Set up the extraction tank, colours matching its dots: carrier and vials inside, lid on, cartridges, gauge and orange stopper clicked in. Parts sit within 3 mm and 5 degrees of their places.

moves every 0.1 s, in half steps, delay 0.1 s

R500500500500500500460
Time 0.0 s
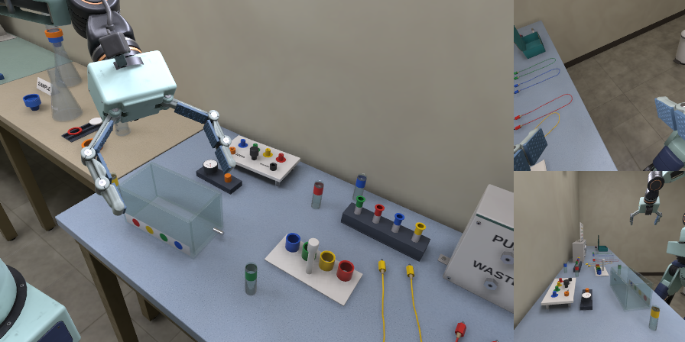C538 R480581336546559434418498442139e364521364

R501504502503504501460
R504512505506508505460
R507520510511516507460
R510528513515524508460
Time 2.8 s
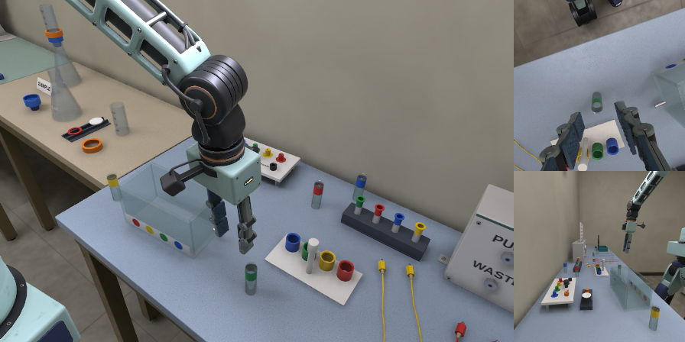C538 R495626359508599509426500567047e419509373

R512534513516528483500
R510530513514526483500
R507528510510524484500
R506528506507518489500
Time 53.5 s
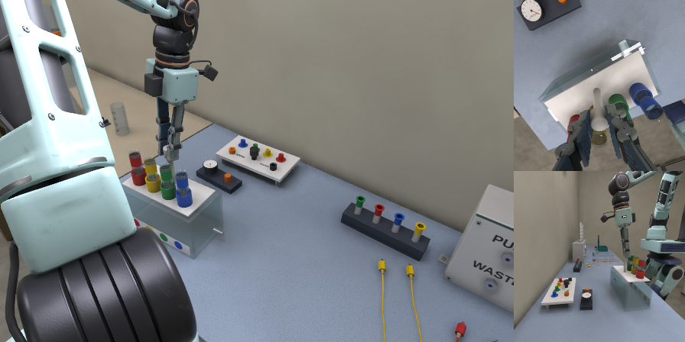C538 R457619412486598486570500428021e442512347

R500508500
R500504500
hold
hold
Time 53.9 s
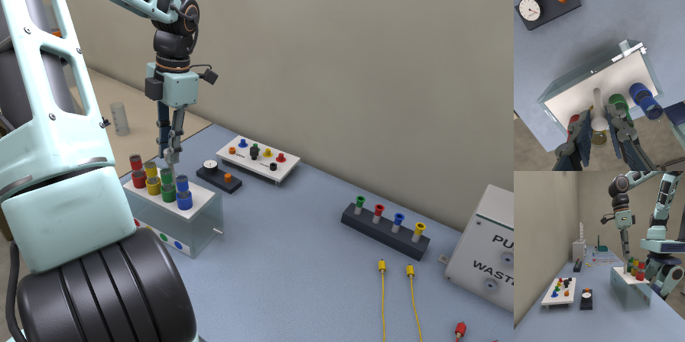C538 R457621412486598486570500428021e442513347

R500514500
R500530500
R500546500
R500552500
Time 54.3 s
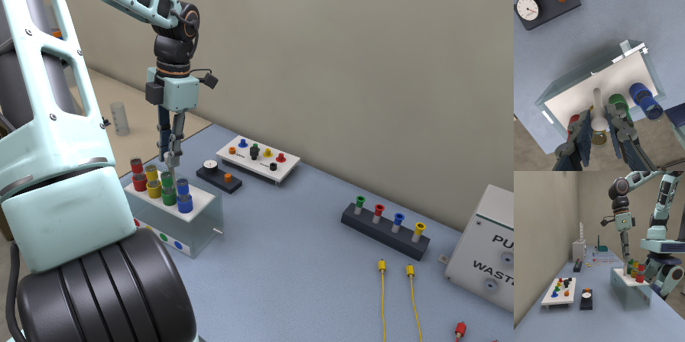C538 R457625412486598486570500428021e441514349

R502558499
R500558500
R501556497e490534522
R499550498e483536518
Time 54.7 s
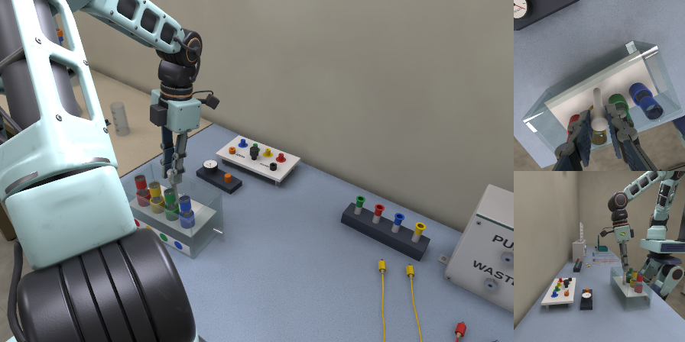C538 R457637412486598486570500428021e440520353

R499538498e486530515
R500522500
R501514502
R500510500
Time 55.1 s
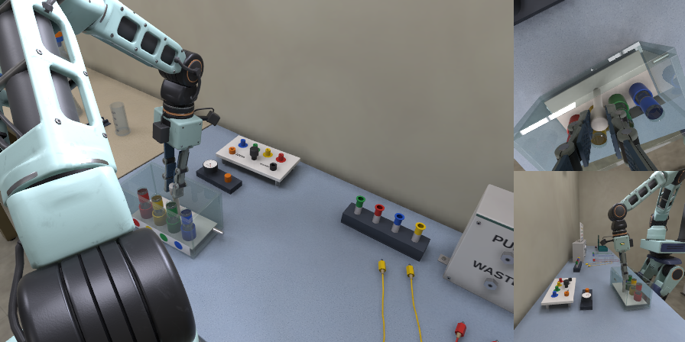C538 R457646412486598486570500428021e438526356

R500506500
hold
hold
R500498500
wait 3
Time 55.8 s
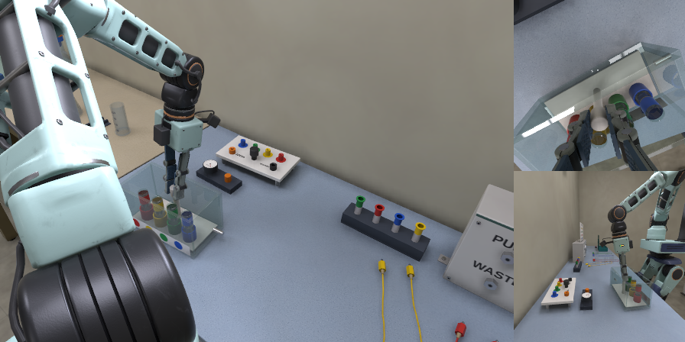C538 R457647412486598486570500428021e438527357

R500500500500500500513
hold
hold
hold
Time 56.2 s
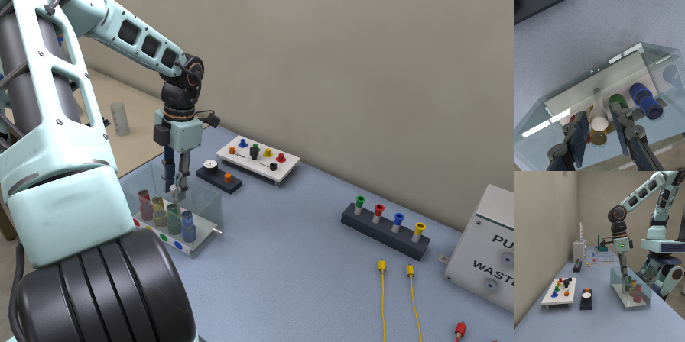C538 R457647412486598486570500428034e438527357

R500492500
R503474501
R505458503500504500500
R508452506500516500500
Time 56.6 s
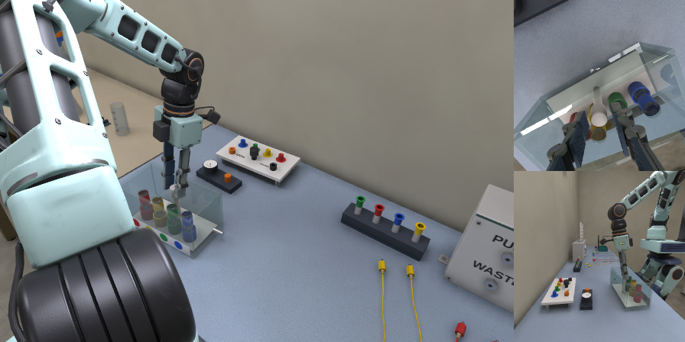C538 R457644413486598486569500428034e438526356

R509458508498528501508
R510470512498534501500
R511480515499536503500
R514488519501538502500
